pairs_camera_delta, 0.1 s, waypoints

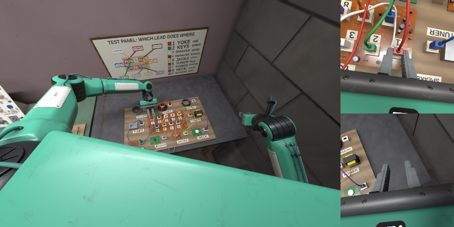R 386 7 584, 14 -21 97, 99 3 -14, 30. L -131 20 800, 12 93 35, -98 17 -10, 17. Base. Camera 737, 0 -53 -85

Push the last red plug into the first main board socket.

R: position x=+0 y=+0 z=+0 rotation rx=-0.3 ry=+0.0 rz=+0.3 | L: position x=+0 y=-1 z=-2 rotation rx=+0.0 ry=-0.4 rz=+0.1 grip=+13 | base forward=+0 left=-1 turn_left=+0.0
